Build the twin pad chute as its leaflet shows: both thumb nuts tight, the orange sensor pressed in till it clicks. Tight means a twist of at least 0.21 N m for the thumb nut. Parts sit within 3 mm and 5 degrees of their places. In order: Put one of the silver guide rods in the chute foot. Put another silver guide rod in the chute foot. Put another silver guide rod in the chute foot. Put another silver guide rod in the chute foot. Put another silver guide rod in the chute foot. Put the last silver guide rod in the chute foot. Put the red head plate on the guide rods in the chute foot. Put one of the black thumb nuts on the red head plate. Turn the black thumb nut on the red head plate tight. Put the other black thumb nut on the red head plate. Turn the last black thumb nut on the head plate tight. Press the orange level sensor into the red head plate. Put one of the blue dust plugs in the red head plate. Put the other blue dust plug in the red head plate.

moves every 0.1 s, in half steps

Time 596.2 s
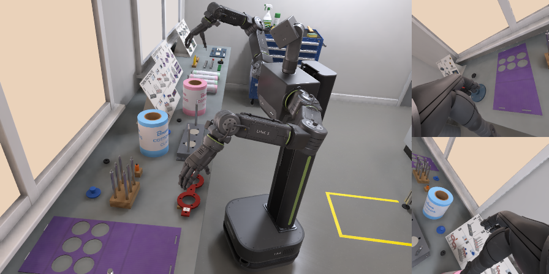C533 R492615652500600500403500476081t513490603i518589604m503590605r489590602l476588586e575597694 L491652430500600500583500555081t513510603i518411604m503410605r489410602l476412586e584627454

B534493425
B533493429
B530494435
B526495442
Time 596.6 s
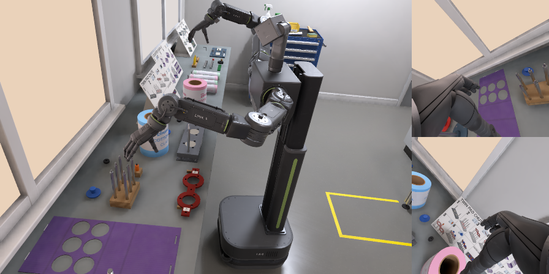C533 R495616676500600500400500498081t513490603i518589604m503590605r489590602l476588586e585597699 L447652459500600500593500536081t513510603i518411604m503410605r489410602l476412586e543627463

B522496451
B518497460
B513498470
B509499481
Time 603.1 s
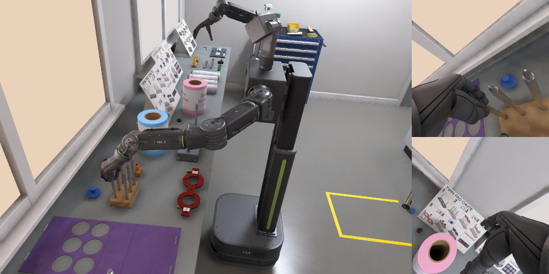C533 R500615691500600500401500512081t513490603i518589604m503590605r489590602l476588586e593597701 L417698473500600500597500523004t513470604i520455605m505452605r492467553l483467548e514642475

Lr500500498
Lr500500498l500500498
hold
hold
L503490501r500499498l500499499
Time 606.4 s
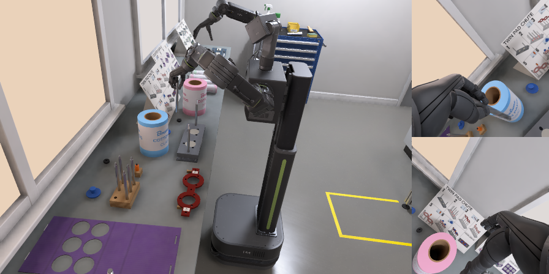C533 R500615691500600500401500512081t513490603i518589604m503590605r489590602l476588586e593597701 L475643576499600499597501475004t513470604i520455605m505452605r492464548l482465543e516590497

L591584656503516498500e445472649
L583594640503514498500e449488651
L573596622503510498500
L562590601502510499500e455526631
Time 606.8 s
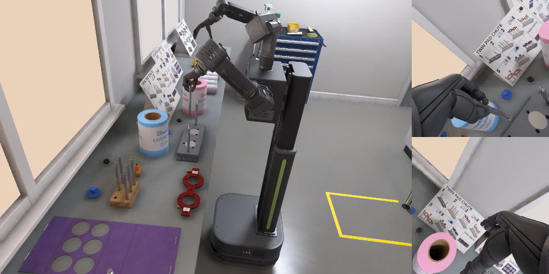C533 R500616691500600500401500512081t513490603i518589604m503590605r489590602l476588586e593597701 L488658601499600499594500467004t513470604i520455605m505452605r492464548l482465543e507586522

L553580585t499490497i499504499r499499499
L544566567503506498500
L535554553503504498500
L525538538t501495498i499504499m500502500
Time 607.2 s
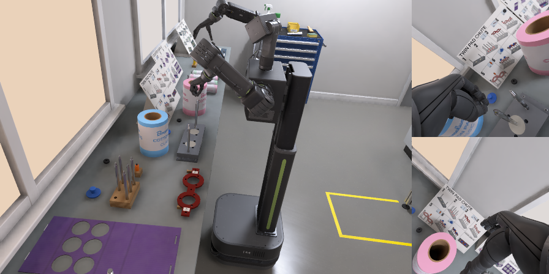C533 R500616691500600500401500512081t513490603i518589604m503590605r489590602l476588586e593597701 L496670614500600499593500464000t512464603i519457605m505457603r491464547l482465543e502591539

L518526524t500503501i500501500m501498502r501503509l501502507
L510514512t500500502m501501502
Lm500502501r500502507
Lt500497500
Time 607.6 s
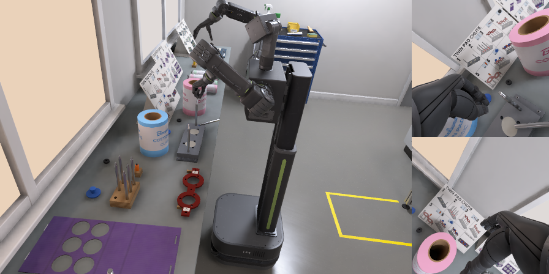C533 R500616691500600500401500512081t513490603i518589604m503590605r489590602l476588586e593597701 L498673617500600500593500464000t512466605i520457605m506457605r492467555l482467549e502593544

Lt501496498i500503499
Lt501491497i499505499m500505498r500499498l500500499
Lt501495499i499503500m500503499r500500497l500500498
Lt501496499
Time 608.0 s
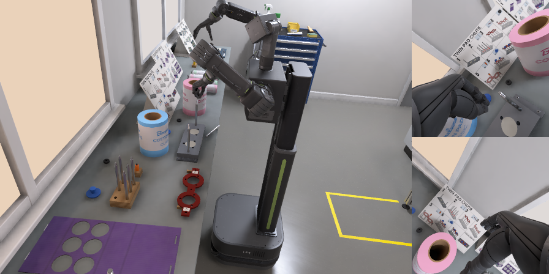C533 R500616691500600500401500512081t513490603i518589604m503590605r489590602l476588586e593597701 L498673617500600500593500463000t512465604i520458606m505458605r492466554l482467549e501593544

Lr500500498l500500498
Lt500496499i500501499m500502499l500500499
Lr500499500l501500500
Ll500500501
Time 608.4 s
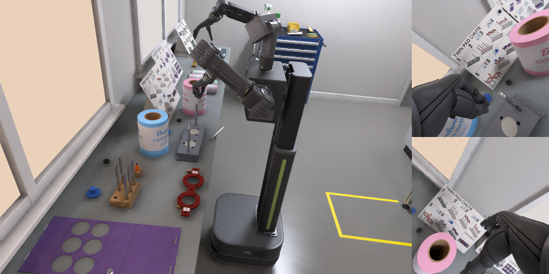C533 R500616691500600500401500512081t513490603i518589604m503590605r489590602l476588586e593597701 L498673617500600500593500463000t512466605i519460605m506458605r492466552l482467547e501593544

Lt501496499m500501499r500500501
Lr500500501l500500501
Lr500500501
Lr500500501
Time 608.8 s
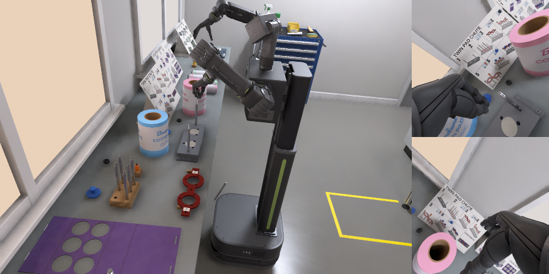C533 R500616691500600500401500512081t513490603i518589604m503590605r489590602l476588586e593597701 L498673617500600500593500463000t512466605i519460605m506458605r492466553l482467548e501593544

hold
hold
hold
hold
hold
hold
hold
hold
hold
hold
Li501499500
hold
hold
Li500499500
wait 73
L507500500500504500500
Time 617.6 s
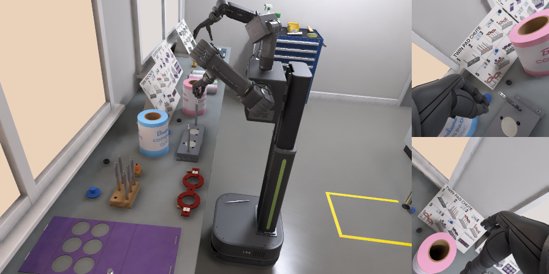C533 R500616691500600500401500512081t513490603i518589604m503590605r489590602l476588586e593597701 L498673617500600500593500463000t512466605i520459605m506458605r492466554l482467548e501593544

L514500503500512500500t500498499i500497501m500499500l500500501
L527500508500524500500t500505500i500495500m500493500r500500501
L538500513500536500500t500512500i500490500m501487500l500500501
L554502520500552500500t500513500i500486500m500487500r500500501
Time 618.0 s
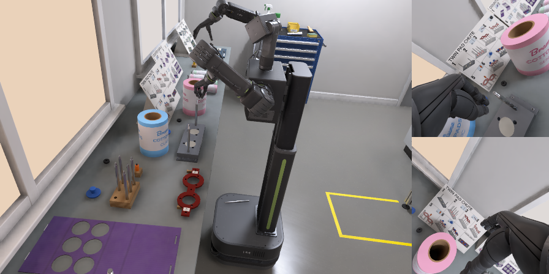C533 R500616691500600500401500512081t513490603i518589604m503590605r489590602l476588586e593597701 L501674619500600499588500453003t512469605i520455606m506452605r492466555l482467549e501593544

L567504525500564500500r500500501l500500501e496506501
L578506530502574499500m499496500e495508503
L583512534502580499500
L587530538502586499500
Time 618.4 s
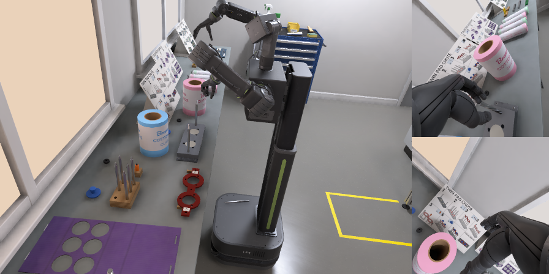C533 R500616691500600500401500512081t513490603i518589604m503590605r489590602l476588586e593597701 L513675624500600499562500422023t512478605i520443606m505443605r492466555l482467550e500595545

L589554537502586499500
L584576533502580499500e461588543
L574588528502568499500e452622539
L560584522502554499500e454634528
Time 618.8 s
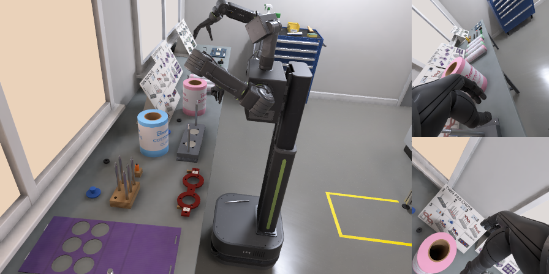C533 R500616691500600500401500512081t513490603i518589604m503590605r489590602l476588586e593597701 L527686630500600499520499402023t512479605i520443606m505443605r492466556l482467550e495607551

L548572519502542499500e466624520
L534552511502530499500e479596512
L523534506502520499500e488564508
L514518503e495534503
